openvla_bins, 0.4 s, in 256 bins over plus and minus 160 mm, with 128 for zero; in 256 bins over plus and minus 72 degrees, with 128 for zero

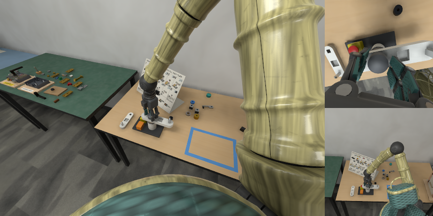R -68 40 747, 0 71 71, 64 54 -54, 55. Base. Head -16 45. Camera 697, 0 -71 -71

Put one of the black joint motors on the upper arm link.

157 95 121 128 139 138 137 128 128 128 128 128
